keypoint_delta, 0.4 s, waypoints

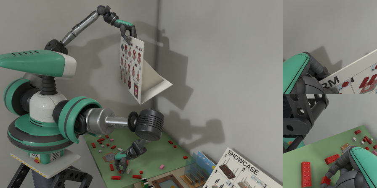R -85 853 969, -2 100 2, -81 -3 58, 4, tips 16 33 124, 16 59 126, 6 45 63, -10 43 56, -22 41 51. L -46 204 1207, 28 92 -29, -95 22 -21, 0, tips 16 -35 124, 21 -48 125, 5 -46 123, -12 -44 121, -28 -49 109. Base. Camera 878, 1 38 92, 100 -3 0

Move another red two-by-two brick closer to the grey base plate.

R496513498497501503504501497t500512497i502488496m500500500r500500500l501499501 L500499500500500499500500499t503472488i497523487m500511492r500501499l500500500
